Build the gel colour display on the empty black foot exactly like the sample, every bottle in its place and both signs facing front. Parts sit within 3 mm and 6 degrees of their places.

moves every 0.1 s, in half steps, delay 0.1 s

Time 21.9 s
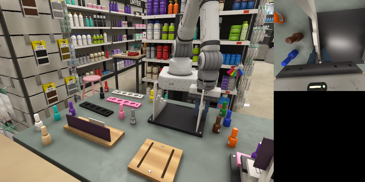C523 R566586385500600500412500547022e568446431

R500460500
R498430501500502500500
R495408505500504500500
R478402511500516500540
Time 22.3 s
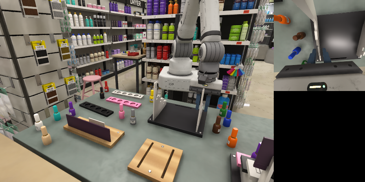C523 R565573385500600499412500548022e568440441

R457408521500530500500
R433430534501542498500
R414458543502550499500
R404486548502554501500
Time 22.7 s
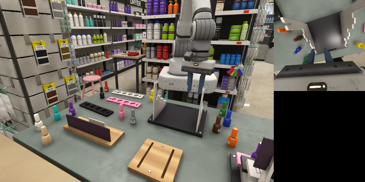C523 R553558392501600499429501570040e564433456

R401504550502554501500
R401514552501554502500
R399520551501554502500
R400524549499554502500
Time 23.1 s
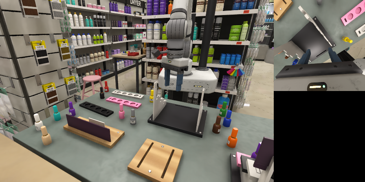C523 R532560402501600500461500592062e557433460

R400524549500556500500
R401524552502556501500
R401524550501554502500
R402526548501554502500
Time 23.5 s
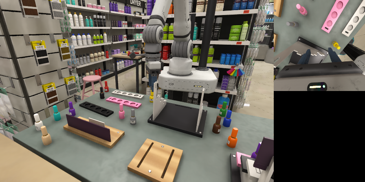C523 R511565413501600500500500600062e547434461

R401530550501554502500
R404538548502552501500
R409550546500550500500
R424560537499540502500
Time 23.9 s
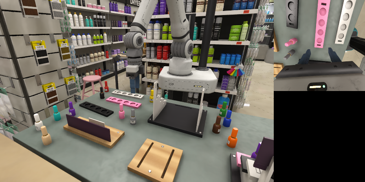C523 R492572423501600500537500593062e534439460

R445568527501524502500
R470562512501510502500
R488546505
R498524501
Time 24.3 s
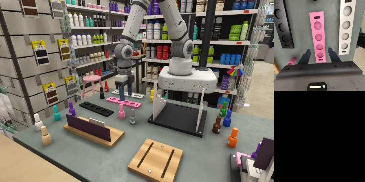C523 R484584427501600500547500588062e523446456

hold
hold
hold
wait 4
R500514500500502500493
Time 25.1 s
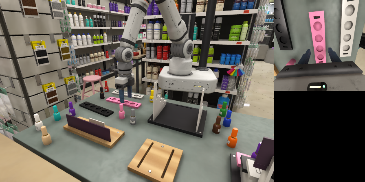C523 R484585427500600500547500588062e522446455

R499528502
R499532502500500500500
R500524500
R500512500
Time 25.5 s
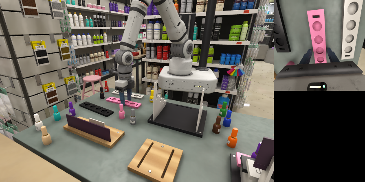C523 R484590427500600500548500588055e519450453

hold
hold
R500500500500500500460
R500500500500500500460
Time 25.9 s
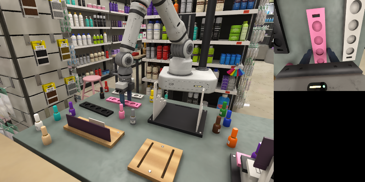C523 R484591427500600500548500588055e519450453

R500500500500500500460
R500500500500500500460
R500500500500500500490
R500500500500500500490
R500500500500500500490
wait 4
R504476501
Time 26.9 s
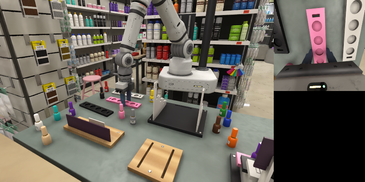C523 R484591427500600500548500588044e519450453

R513452499
R538436498
R565434497
R586442495
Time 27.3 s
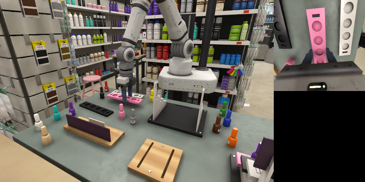C523 R489582426500600500548500588044e529442458

R597454493
R602464492
R603466489
R603468480
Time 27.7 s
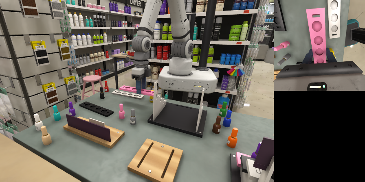C523 R509572425499600500548500588044e545434463

R600468473
R597468464
R593468455
R589470448
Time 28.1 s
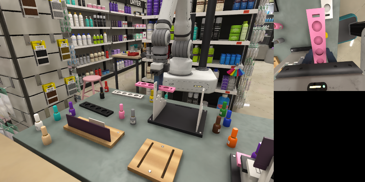C523 R530565418499600500548500588044e558431466

R587474441
R585488438499498498500
R581510439
R563546451
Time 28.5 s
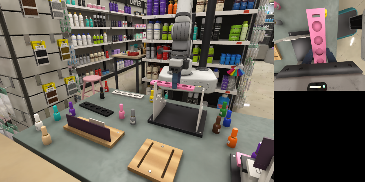C523 R548562407500600500547500588044e564431462

R545574465
R524574482
R508556492
R501536498
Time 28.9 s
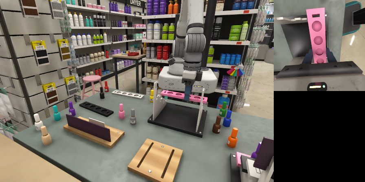C523 R556575400500600500547500588044e563437448

R500522500
R500510500
hold
hold
